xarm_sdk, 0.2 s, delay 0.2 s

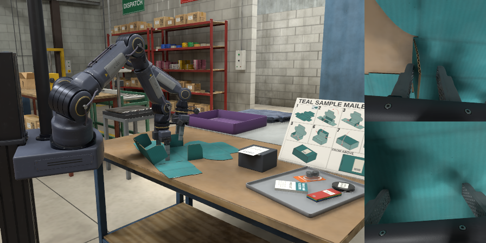R 453 16 15, 0 0 -100, 1 -100 0, 109. L 579 136 55, -17 -7 -98, 2 -100 7, 33. Base. Camera 22 -1326 443, 36 91 -19, 93 -37 -2
right.set_servo_cartesian([452.5, 15.6, 14.8, -180.0, -0.1, 0.4])
right.set_gripper_position(843)
left.set_servo_cartesian([579.1, 135.6, 54.6, 176.0, 9.6, 0.6])
left.set_gripper_position(258)
base.move(0.0, 0.0, 0.0)

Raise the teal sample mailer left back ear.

right.set_servo_cartesian([451.9, 15.7, 6.4, -180.0, 0.0, 0.6])
right.set_gripper_position(846)
left.set_servo_cartesian([600.9, 156.0, 42.8, 179.7, 22.7, 0.7])
left.set_gripper_position(191)
base.move(0.2, 0.0, 0.0)
